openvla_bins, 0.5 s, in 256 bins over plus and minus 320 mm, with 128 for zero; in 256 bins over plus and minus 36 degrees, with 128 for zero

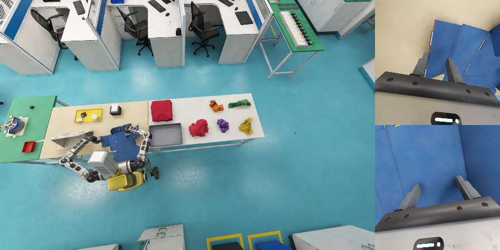R -792 124 1695, -43 42 80, -30 -90 31, 84. L -1059 201 1623, 12 29 95, 95 -32 -2, 42. Base. Camera 1682, 4 -34 -94

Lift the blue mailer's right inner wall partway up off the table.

128 128 128 128 128 128 194 139 124 125 131 138 124 94 128 128 128
